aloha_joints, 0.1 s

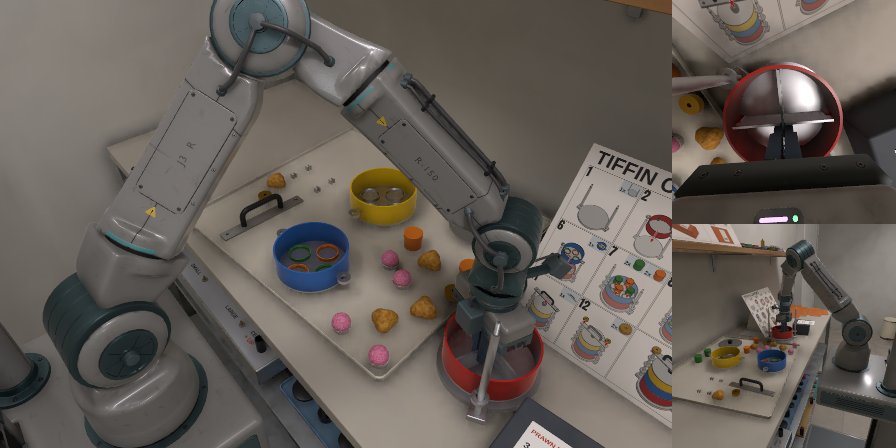R joints -4 38 -46 110 37 47 -46, 467 -245 48, 0 0 -100, -27 -96 0, 2. Torso joints 515. Base. Camera 55 -482 668, 45 62 -64, 79 -62 -5
[-0.067, 0.670, -0.798, 1.927, 0.652, 0.822, -0.810, 0.02, 0.515, 0.000, 0.000, 0.000]

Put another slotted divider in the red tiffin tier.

[-0.069, 0.671, -0.800, 1.927, 0.654, 0.823, -0.803, 0.13, 0.515, 0.000, 0.000, 0.000]
